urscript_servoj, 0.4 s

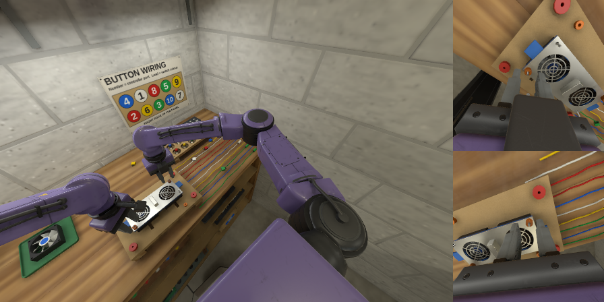R joints 95 28 83 87 -54 -102 -88, 536 -83 112, 0 0 -100, -1 -100 0, 28. L joints 127 25 49 111 -44 -70 127, 439 86 111, 0 0 -100, 65 -76 0, 28. Torso joints 773. Base. Camera 112 -51 630, 53 -44 -72, -63 -77 0
servoj([1.6517, 0.4836, 1.4444, 1.5243, -0.9354, -1.7884, -1.5435]) # right
rq_move(178) # right
servoj([2.2141, 0.4350, 0.8633, 1.9418, -0.7629, -1.2266, 2.2182]) # left
rq_move(178) # left
set_torso([0.773])
set_base([0.000, 0.000, 0.0000])

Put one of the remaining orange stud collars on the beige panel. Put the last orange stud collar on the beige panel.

servoj([1.6464, 0.4846, 1.4424, 1.5251, -0.9429, -1.7821, -1.5466]) # right
servoj([2.2104, 0.4337, 0.8612, 1.9415, -0.7683, -1.2218, 2.2185]) # left
set_base([0.000, 0.000, 0.0003])
